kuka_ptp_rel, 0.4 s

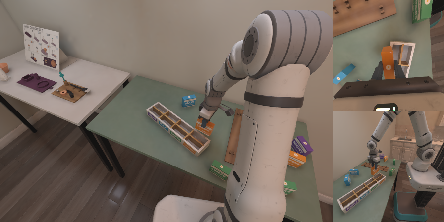R joints -6 27 119 0 34 124, 515 44 963, 1 0 -100, -88 47 -1, 29. Torso joints 558. Base. Camera 2 162 1588, 67 10 -74, 15 -99 0

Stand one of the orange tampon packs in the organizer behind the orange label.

PTP_REL {A1 -2.10, A2 0.09, A3 3.41, A4 -0.19, A5 -3.32, A6 9.78}
GRIP(27.7)
